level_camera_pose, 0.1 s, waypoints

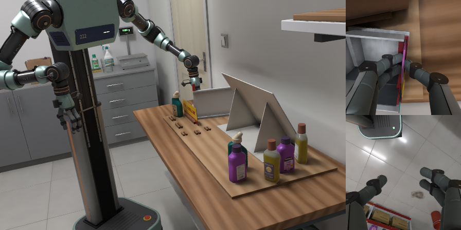R -473 452 1232, 0 100 0, 78 0 -62, 57, tips 0 -37 145, 12 36 146, -12 36 146. L 93 581 1845, 9 100 -5, -8 5 100, 0, tips 0 8 145, 12 -8 147, -12 -8 146. Base. Camera 667, -3 34 94, 99 10 0
R382613558500600500578500438057t500500500i500500500m500500500 L523645711509600495492505600000t500500500i500500500m500500500 B500500500

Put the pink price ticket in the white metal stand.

R382613558500600500579500439057i500501500m500501500 L523647711509600495492506600001t500492496i500506497m500507497
